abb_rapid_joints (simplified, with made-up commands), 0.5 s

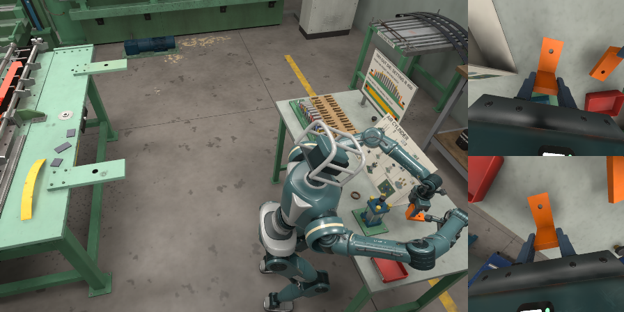R joints 118 29 -124 75 -61 79 59, 554 -202 949, 1 0 -100, 38 92 0, 40. L joints 118 -3 -119 63 -51 79 42, 513 -40 967, 1 0 -100, -22 -98 -1, 40. Torso joints 308. Base. Camera -345 -823 2229, 3 68 -73, 100 -5 -1
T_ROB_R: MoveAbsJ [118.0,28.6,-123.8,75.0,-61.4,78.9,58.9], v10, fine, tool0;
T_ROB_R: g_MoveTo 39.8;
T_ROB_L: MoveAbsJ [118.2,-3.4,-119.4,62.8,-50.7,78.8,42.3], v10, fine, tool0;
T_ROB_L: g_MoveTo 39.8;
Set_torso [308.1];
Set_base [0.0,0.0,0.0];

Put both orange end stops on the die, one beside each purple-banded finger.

T_ROB_R: MoveAbsJ [123.5,32.6,-119.1,84.6,-61.9,83.9,43.8], v150, fine, tool0;
T_ROB_R: g_MoveTo 0.1;
T_ROB_L: MoveAbsJ [128.4,4.2,-119.2,70.6,-46.0,82.7,60.6], v200, fine, tool0;
T_ROB_L: g_MoveTo 0.0;
Set_base [0.0,0.2,0.0];
